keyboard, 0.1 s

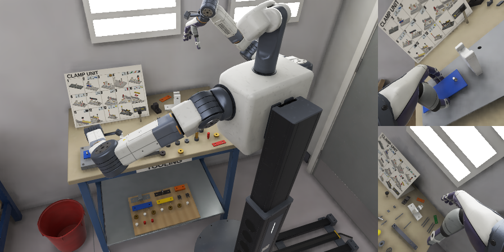R 23 553 1327, 0 100 0, -54 0 84, 96, tips 15 -12 123, 21 106 124, 4 106 125, -13 107 122, -28 104 102. L -416 976 996, -5 100 -2, 29 0 -96, 47, tips 15 -15 125, 24 -77 125, 6 -78 126, -10 -43 56, -22 -42 51. Base. Camera 1015, 1 63 77, 100 -2 0

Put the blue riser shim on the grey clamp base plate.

L> x14 thumb -1 8 1 index 0 -4 0 middle 0 -4 1
